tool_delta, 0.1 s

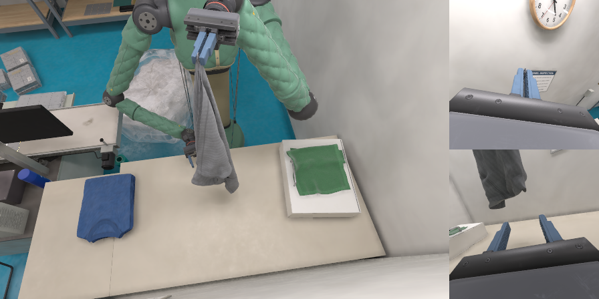R -171 1135 507, 35 -16 -92, -93 0 -36, 60. L -59 324 377, -24 0 -97, -97 0 24, 5. Base. Camera 1313, -3 89 46, 100 3 0

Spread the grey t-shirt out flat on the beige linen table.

R500501500500501500500 L501501500500500500502 B500500500
